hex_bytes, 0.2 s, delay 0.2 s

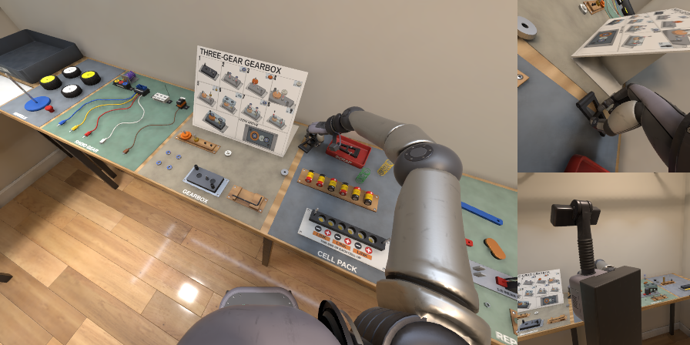R 206 584 531, 6 100 8, -78 0 63, 7, tips 13 25 104, 13 53 105, 5 37 63, -8 34 56. Base. Head 0 56. Camera 618, 0 83 56, 100 0 0

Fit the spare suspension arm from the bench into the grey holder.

80E7FE863804802823E89800800800800800800800800800800800800800800800800800
